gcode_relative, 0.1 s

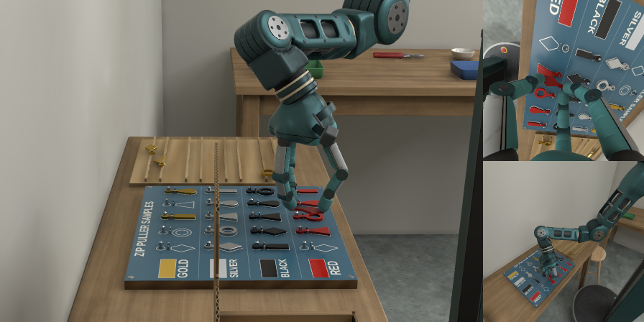R 335 303 867, 7 5 -100, 97 -24 6, 23, tips 0 -44 153, 7 4 154, -7 4 154. Base. Camera 461 1393 1302, -4 -94 -33, -100 4 2

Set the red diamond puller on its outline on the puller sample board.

G91 G1 X-3.2 Y14.3 Z-2.8 A0.1 B0.0 C3.1 S8.6
